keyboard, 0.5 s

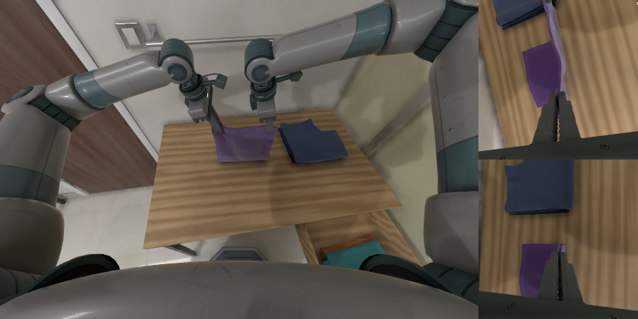R 114 414 439, 26 95 19, 0 19 -98, 3. L -74 414 438, 26 95 18, 1 19 -98, 4. Base. Head 0 54. Camera 1481, 0 82 58, 100 0 0

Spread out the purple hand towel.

R> d1 f57 s60 k3 x2 L> f58 s60 k3 x4
